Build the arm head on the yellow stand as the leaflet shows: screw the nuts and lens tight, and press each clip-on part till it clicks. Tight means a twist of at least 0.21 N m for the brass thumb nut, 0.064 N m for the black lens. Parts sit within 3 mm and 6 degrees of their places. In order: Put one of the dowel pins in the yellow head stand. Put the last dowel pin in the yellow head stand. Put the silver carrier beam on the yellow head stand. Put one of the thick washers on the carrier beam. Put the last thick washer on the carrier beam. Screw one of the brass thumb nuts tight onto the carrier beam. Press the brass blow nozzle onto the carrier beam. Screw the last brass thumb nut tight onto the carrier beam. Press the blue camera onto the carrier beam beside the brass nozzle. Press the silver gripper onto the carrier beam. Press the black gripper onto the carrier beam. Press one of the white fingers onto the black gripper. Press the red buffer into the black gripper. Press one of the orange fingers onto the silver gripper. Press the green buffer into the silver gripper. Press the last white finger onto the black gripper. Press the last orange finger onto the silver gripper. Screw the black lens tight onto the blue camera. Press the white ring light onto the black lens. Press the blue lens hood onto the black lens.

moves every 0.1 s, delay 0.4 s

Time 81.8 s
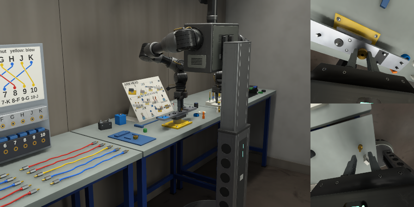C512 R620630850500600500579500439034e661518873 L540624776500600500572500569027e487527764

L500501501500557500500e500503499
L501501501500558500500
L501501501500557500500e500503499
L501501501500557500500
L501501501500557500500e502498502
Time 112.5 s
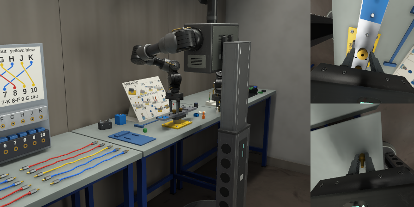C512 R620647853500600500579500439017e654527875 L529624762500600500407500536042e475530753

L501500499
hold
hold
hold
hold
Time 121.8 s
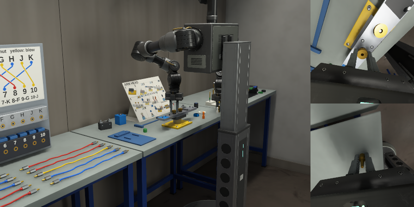C512 R620647853500600500579500439017e654527875 L528624762500600500583500444027e476524756

L503501501500558500500e499505498
L503501501500558500500
L503501500500558500500
L503501500500554500500
L503501500500539500500
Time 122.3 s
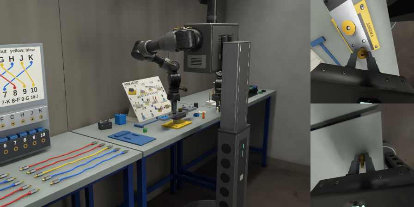C512 R620647853500600500579500439017e654527875 L528624762500600500504500400027e476524756

L502501499500520500515
L502501499500508500500
hold
L501500500500500500500
L500500500500496500500
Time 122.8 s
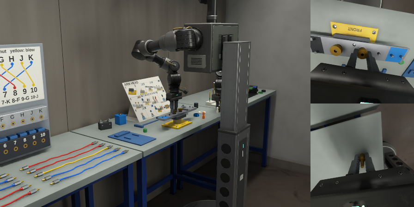C512 R620647853500600500579500439017e654527875 L528624762500600500425500434027e477523757

L499499500500477500500
L499499500500456500500
L500500500500445500500
L500500500500444500500
L500500500500443500500
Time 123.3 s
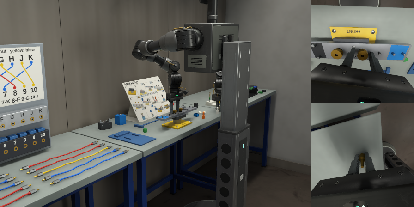C512 R620647853500600500579500439017e654527875 L529625762500600500428500431042e477523757

L500500500500443500500
L500500500500444500500
L500500500500443500500e499505497
L500500499500443501500
L500500499500443501500
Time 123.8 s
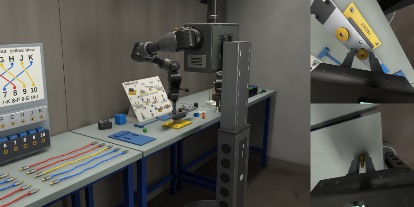C512 R620647853500600500579500439017e654527875 L529624762500600500519500402042e475528754

L500500500500443500500
L500500500501444500500
L500500500501444500500e503495504
L500500499500443500500
L500500500500444500500e501498502
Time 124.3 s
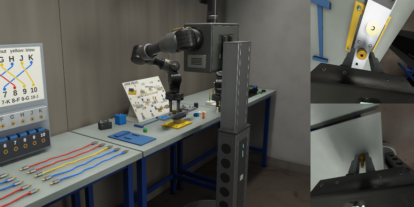C512 R620647853500600500579500439017e654527875 L529624762500600500594500467042e474531752

L500500500500443500500
L500500500500443500500e501502500
L500500499500442500500e502494504
L500500500500444500500
L500500500499443500500
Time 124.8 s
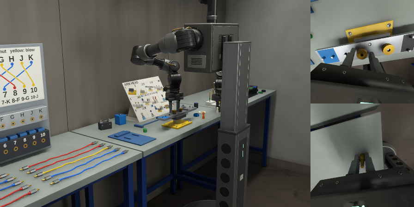C512 R620647853500600500579500439017e654527875 L529624762500600501570500572042e474531752

L500500499499443500500
L500500499500444500500e501497502
L500500500500443500500e502491505
L500499500500443500500
L500500500500444500500
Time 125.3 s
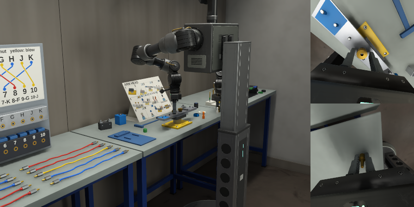C512 R620647853500600500579500439017e654527875 L529625762500600500482500598042e474532752

L500500499500447500460e500506497
L500500500500462500460
L500500500500479500460
L500500500500492500466
hold
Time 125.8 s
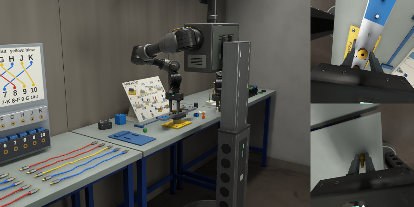C512 R620647853500600500579500439017e654527875 L529624762500600500404500527042e474532752

hold
hold
hold
L501500499500523500500
L501501499500547500500
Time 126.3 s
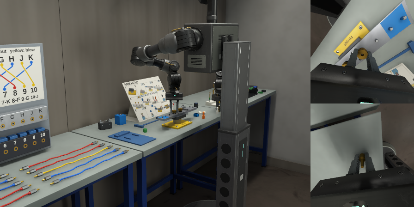C512 R620647853500600500579500439017e654527875 L529624762500600500400500508027e474532751

L501501499500556500500e502493505
L501501499500558500500
L501501499500558500500
L500501500500557500500
L500501500500558500500e502492505
L500501500500558500500
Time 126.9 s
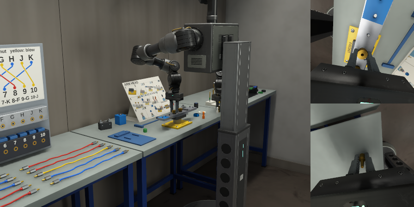C512 R620647853500600500579500439017e654527875 L529624762500600500431500573027e475530753

L500501500500558500500
L500501500500558500500
L500501501500557500500e504491506
L500501501500557500500
L500501501500557500500e500504498
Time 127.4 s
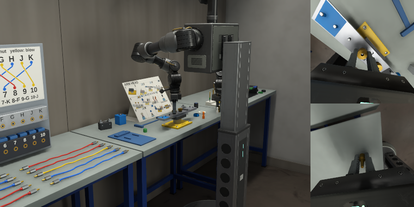C512 R620647853500600500579500439017e654527875 L529625762500600500539500592027e476526755

L500501501500557500500
L501501501500558500500
L501501501500558500500
L501501501500557500500e499504498
L501501501500557500500
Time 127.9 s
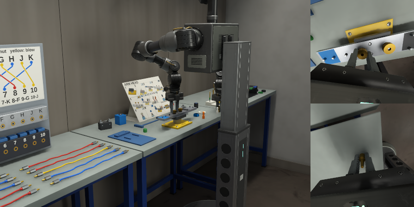C512 R620647853500600500579500439017e654527875 L529625762500600500597500525027e476525756

L502501501500558500500
L502501501500558500500
L502501501500558500500e502499502
L502501501500557500500e499507497
L502501501500558500500
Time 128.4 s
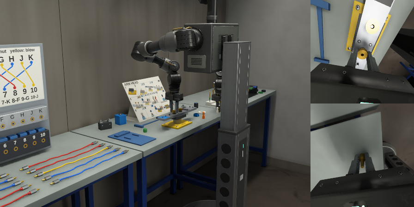C512 R620647853500600500579500439017e654527875 L528625762500600500570500428027e476524756

L502501500500558500500
L502501500500557500500
L502501500500554500500
L502501500500539500500
L502501500500520500515
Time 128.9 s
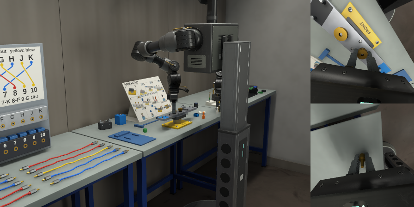C512 R620647853500600500579500439017e654527875 L528625762500600500463500407027e476524756

L502501500500509500500
hold
hold
L499499499500496500500
L499499499500476500500
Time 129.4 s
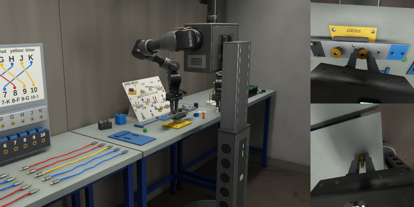C512 R620647853500600500579500439017e654527875 L529625762500600500424500435037e477522757

L499499500500455500500
L500500500500446500500
L500500500500444500500
L500500500500442500500e500506497
L500500500500443500500
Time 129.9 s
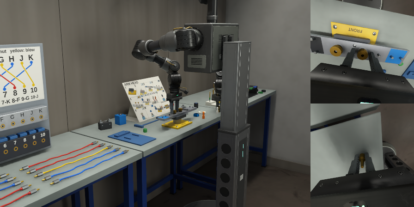C512 R620647853500600500579500439017e654527875 L529625762500600500449500414042e476524756

L500500500500443500500
L500500500500443501500
L500500500500442501500
L500500500500443500500
L500500499500444500500e499505497
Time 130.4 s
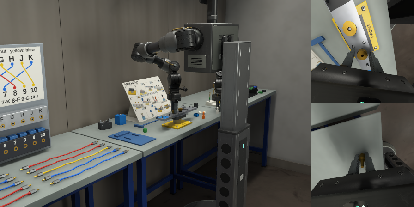C512 R620647853500600500579500439017e654527875 L529625762500600500557500418042e475527754

L500500499500443500500
L500500500500444501500
L500500500500443501500e501499502
L500500500500443500500e502493504
L500500500500443500500
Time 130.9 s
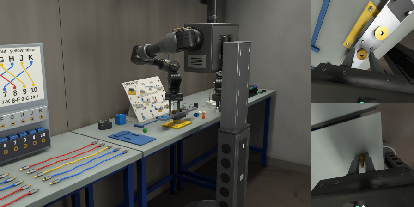C512 R620647853500600500579500439017e654527875 L529625762500600500600500507042e474531752

L500500499500442500500
L500500499500443500500e500506497
L500500500500443500500e503495504
L500500500500443501500e503493506
L500500500500442501500
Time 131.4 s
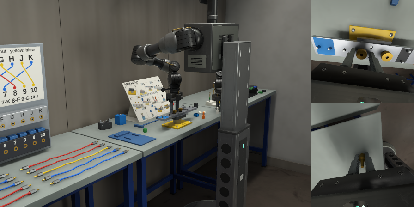C512 R620647853500600500579500439017e654527875 L529625762500600500544500590042e474532752

L500500499500443500500
L500500499500443500500e498506496
L500500500500443500500e501495503
L500500500500443500500e501493504
L500500500500446500460
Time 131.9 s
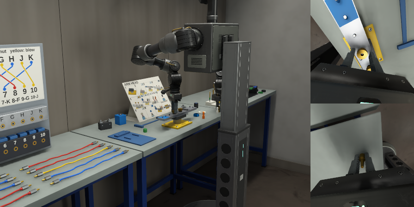C512 R620647853500600500579500439017e654527875 L529625762500600500453500588042e474532752

L500500500500461500460
L500500500500480500460
L500500500500492500462
L501500499
hold
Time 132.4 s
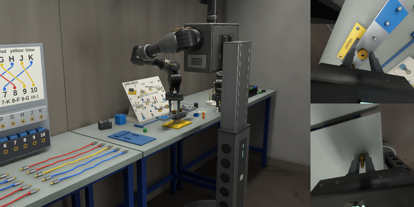C512 R620647853500600500579500439017e654527875 L529625762500600500401500515038e474532752

hold
hold
hold
L501500499500523500500e500495503
L501500499500546500500
L501500499500557500500
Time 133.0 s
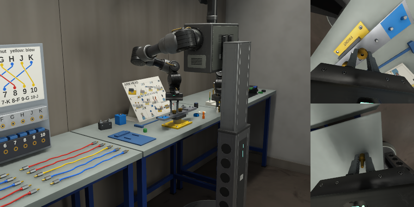C512 R620647853500600500579500439017e654527875 L529625762500600500400500508027e474532752

L501500499500558500500e502492505
L501500499500558500500
L500500499500556500500
L500500500500557500500e502492505
L500500500499557500500
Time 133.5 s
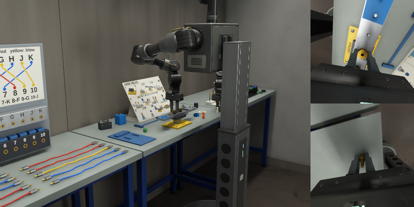C512 R620647853500600500579500439017e654527875 L529625762500600500432500573027e475529754

L500500500499556500500
L500500500499557500500e503492505
L500500501499557500500e501499501
L500500501499556500500
L500500501500557500500
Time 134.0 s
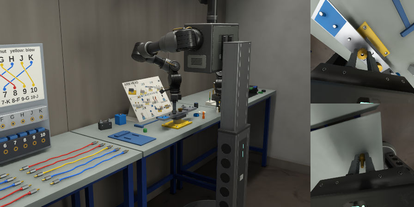C512 R620647853500600500579500439017e654527875 L529625762500600500527500596027e476526756

L500500501500556500500
L501500501500557500500e501499501
L501500501500557500500e498507496
L501500501500557500500
L501500501500557500500
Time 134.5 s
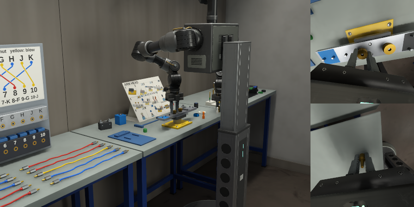C512 R620647853500600500579500439017e654527875 L529625762500600500597500526027e476524756

L502500501500557500500
L502500501500557500500e500503499
L502500501500557500500
L502500501500557500500
L502500501500557500500
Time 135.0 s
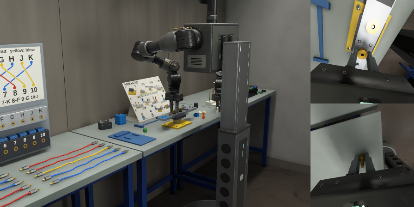C512 R620647853500600500579500439017e654527875 L528625762500600500571500430027e476524756

L502500501500554500500e501502500
L502500500500539500500e498510495
L502500500500523500500
L501500500500511500500
hold
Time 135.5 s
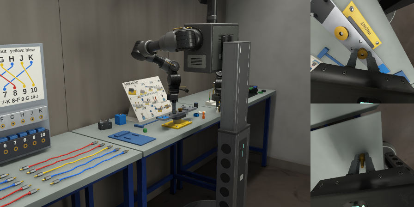C512 R620647853500600500579500439017e654527875 L529625762500600500473500404028e476524756

hold
L500500501500502499514
hold
L500500500500501500500
hold
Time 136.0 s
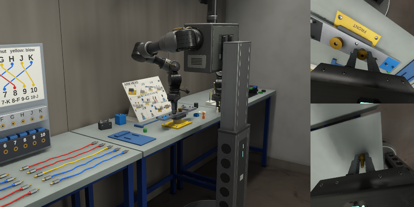C512 R620647853500600500579500439017e654527875 L529625762500600500461500408028e476526755

R500499500 L500499499
R500492500 L500492500
R498482499 L498484500500498500500
R490469495 L489480499500491500500
R481459491500499500500 L480481498500483500500
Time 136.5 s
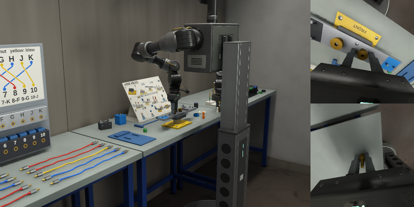C512 R620647853500600500579500439017e654527875 L529625762500600500460500409042e476526755

R469458486500498499500 L471487499500476500500
R461465482500498499500 L465494499500471500500
R454472480500497499500 L463499499500469500500
R451477477 L463502499500469500530
R451482473500497499500e420509514 L463503500500469500500
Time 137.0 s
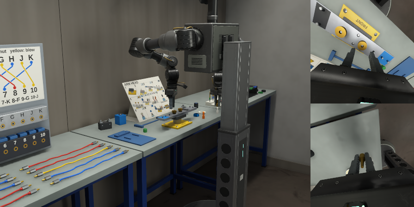C512 R613631850499600500580501440017e655521876 L522616762500600500481500402042e469518751

R451485470500497500500e415505509 L464503499500469500500
R452488469500497500500 L464503498500469500500
R452490466500497500500 L464503498500469500500
R454492465500497500500e411494484 L465503499501470500500
R455494463500497500500e413491477 L464503499501469501500
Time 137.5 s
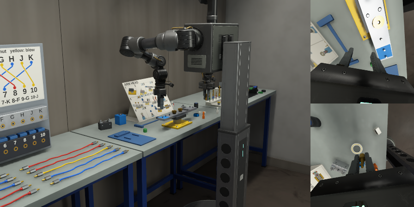C512 R586618836499600500583501444017e621525883 L501617762500600500542499409072e457516735

R456495462500497500500e423494471 L464503499500469501500
R459496460499497499500e431492465 L465503499500470500500
R460495458499497500500e434487460 L465503499500469500500
R462496457500497500500e441490457 L465503499500469500500
R464496455500497500500e449495455 L464503499500469501500
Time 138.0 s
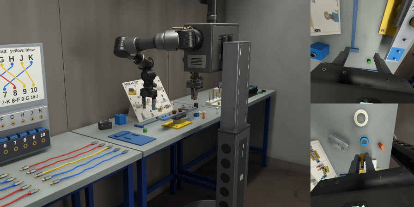C512 R562615817500600500586500449017e576524874 L481619762500600500585500447072e451517722

R466496455500497501500e457497456 L465503499500470501500
R467496453500497501500e458490452 L465503499500470500500
R469496453500497500500e462487450 L465503500500470500500
R471496451499497500500e469491450 L464503499500470501500
R472497449499497500500e474496450 L464503499500469501500
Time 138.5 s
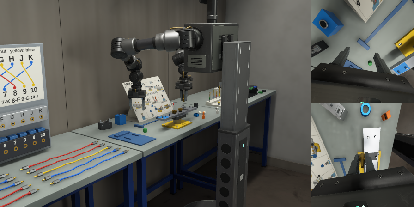C512 R542613793500600500588500453017e546519851 L462621761500600500600500501072e448518713

R474499449500497500500 L466503500500470500500
R476502448500497501500 L468503500500472501500
R479510452500498501500e488516454 L476502500500479501500
R483517458500498501500e493522460 L485500500500486501500
R490520473e497519472 L493500500
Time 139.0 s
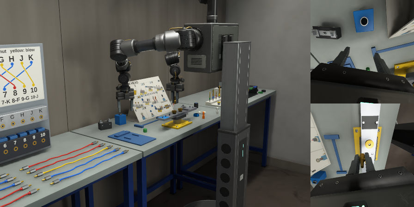C512 R528612770501600500591499458017e529516824 L445622761500600500587500549072e448521710

R496518488e500514487
R499511498 L501500501500500500500
R500504501499500500500 L501500501
hold
hold
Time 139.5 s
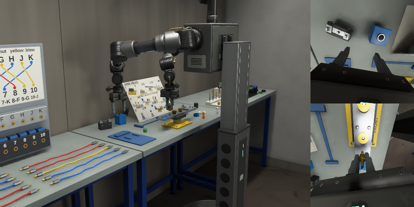C512 R520620752500600500592500460017e526524806 L438623761500600500574500568072e448522710

R501503500
R501506500
R500506500
R500504500
R500503500
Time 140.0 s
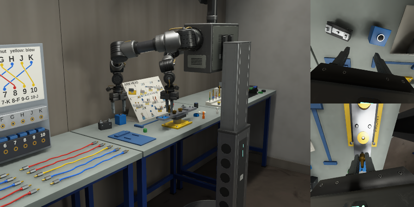C512 R521622752500600500592500460017e526526806 L438623761500600500574500568072e448522710

R500503500
R500503499
hold
hold
R500505499
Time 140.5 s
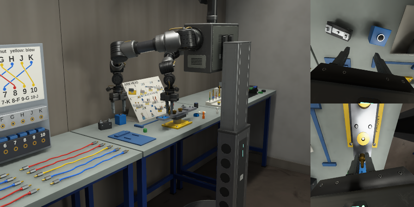C512 R521624752500600500592500460017e526527806 L438623761500600500574500568072e448522710

R500509499
R500511499
R500512499e504515500
R500509500
R500508500
R500504500
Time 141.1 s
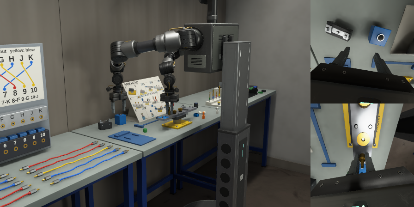C512 R521626752500600500592500460017e527529806 L438623761500600500574500568072e448522710

R500499500e501504501
Re502506502
hold
hold
hold
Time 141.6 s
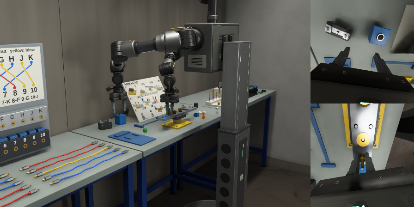C512 R521626752500600500592500460017e528531807 L438623761500600500574500568072e448522710

hold
hold
hold
hold
R500499499500500500513
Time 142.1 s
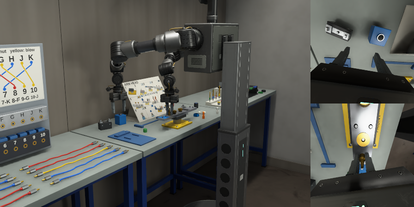C512 R521626752500600500592500460017e528532807 L438623761500600500574500568072e448522710

hold
hold
hold
R501496501
R501488501
R500476501 L501499502
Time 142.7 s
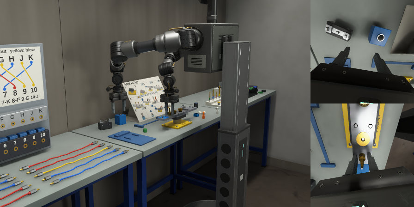C512 R520626752500600500592500460030e528532807 L438623761500600500574500568072e448522710

R500464501e493467502 L501498507
R504464510500498500500e494460509 L501498516
R510475526500495500500e500469522 L502497527
R515489542500492500500e508485539 L503498533
R518500552500490500500 L503500536
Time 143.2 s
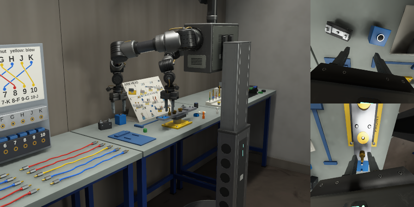C512 R520616752500600500592500460030e526524808 L438623762500600500574500568072e448522711

R519506555500490499527 L502505529
R519508555500490499500 L501508516
R518509553500490500500 L500507504
R519509552500490500500
R519509554501490500500e534499549 L500501499
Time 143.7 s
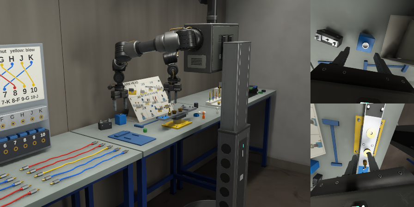C512 R528611773500600500596500474030e531516828 L439623778500600500574500568072e454524726

R519510555500490500500e538499545
R519510555500490500500e541497544
R520510556500490500500e546500541
R519509554500490500500e548499538
R519509554500490500500
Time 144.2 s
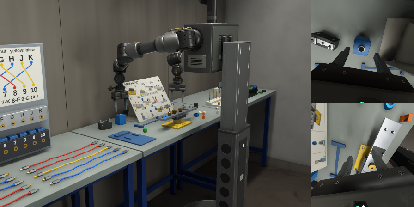C512 R538616802500600500600500492057e548517854 L439625779500600500574500568072e455525728

R519509553500490500500
R518512552500490500500e551505525
R515514541501492500500e542512517
R509515526501495500500
R504511511
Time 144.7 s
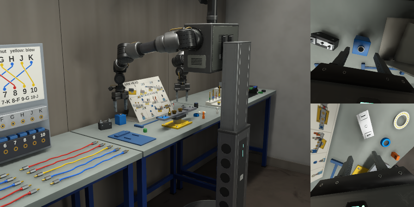C512 R549621833500600499599500512057e575516874 L439625779500600500574500568072e455525728

R500505503
hold
hold
hold
R500505501 L499504499
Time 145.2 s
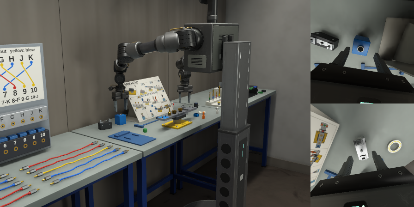C512 R553627843500600500598500518057e587521879 L439625779500600500574500568072e455525728

R499511502500499500500 L497510498
R499522501 L497521498500501500500
R499530500 L498529499
R500532500 L500531500
R500528501 L500526501
